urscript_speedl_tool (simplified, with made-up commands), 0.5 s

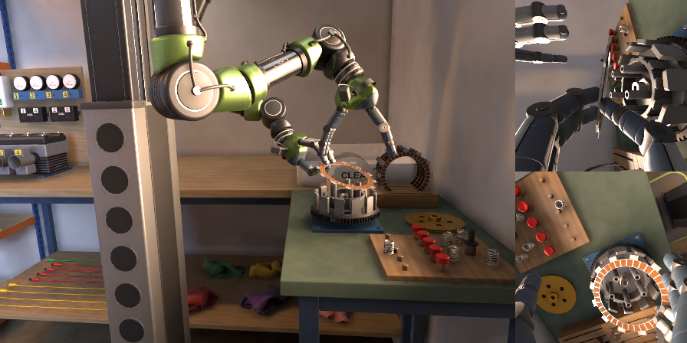R 209 124 801, -1 99 -11, -89 4 45, 126, tips 0 -75 146, 12 74 147, -12 74 147. L 167 176 928, 60 23 -77, -14 97 18, 0, tips 0 6 144, 12 -8 146, -12 -8 146. Base. Camera 1167, -1 20 98, 100 3 0

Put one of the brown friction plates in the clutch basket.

right: speedl(in_tool([0.000, 0.000, 0.000, 0.00, 0.00, 0.00]), a=5)
right: rq_move(0)
right: set_thumb([0.000, 0.000, 0.000])
right: set_index([0.000, 0.000, 0.000])
right: set_middle([0.000, 0.000, 0.000])
left: speedl(in_tool([-0.002, 0.045, 0.010, -0.01, 0.00, 0.00]), a=5)
left: rq_move(255)
left: set_thumb([0.000, 0.000, 0.000])
left: set_index([0.000, 0.000, 0.000])
left: set_middle([0.000, 0.000, 0.000])
set_base([0.000, 0.000, 0.000])
